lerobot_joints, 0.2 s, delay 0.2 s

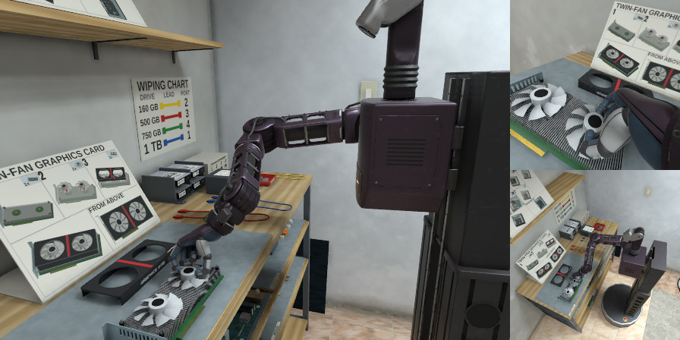R joints 86 2 -111 99 34 -62 132, 469 185 41, 2 46 -89, 100 -4 0, 17, tips 15 18 91, 14 58 91, 5 38 53, -9 36 47, -18 35 43. Torso joints 654. Base. Camera 176 749 442, 23 -93 -27, -97 -23 -3
{"j1.pos": 86.1, "j2.pos": 2.2, "j3.pos": -110.9, "j4.pos": 99.2, "j5.pos": 34.1, "j6.pos": -62.0, "j7.pos": 131.6, "grip.pos": 21, "thumb_x.pos": 14.7, "thumb_y.pos": 18.4, "thumb_z.pos": 90.6, "index_x.pos": 14.1, "index_y.pos": 58.3, "index_z.pos": 91.1, "middle_x.pos": 5.3, "middle_y.pos": 37.9, "middle_z.pos": 53.1, "ring_x.pos": -8.7, "ring_y.pos": 35.8, "ring_z.pos": 46.9, "little_x.pos": -18.3, "little_y.pos": 34.8, "little_z.pos": 43.1, "t1.pos": 653.7, "forward.pos": 0.0, "left.pos": 0.0, "turn_left.pos": 0.0}

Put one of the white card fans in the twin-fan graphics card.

{"j1.pos": 86.4, "j2.pos": 2.3, "j3.pos": -110.6, "j4.pos": 99.4, "j5.pos": 34.4, "j6.pos": -62.3, "j7.pos": 131.5, "grip.pos": 2, "thumb_x.pos": 13.6, "thumb_y.pos": 30.5, "thumb_z.pos": 85.7, "index_x.pos": 16.4, "index_y.pos": 45.2, "index_z.pos": 85.7, "middle_x.pos": 5.3, "middle_y.pos": 37.9, "middle_z.pos": 53.1, "ring_x.pos": -9.0, "ring_y.pos": 35.1, "ring_z.pos": 47.2, "little_x.pos": -18.0, "little_y.pos": 34.9, "little_z.pos": 43.2, "t1.pos": 653.8, "forward.pos": 0.0, "left.pos": 0.0, "turn_left.pos": 0.0}
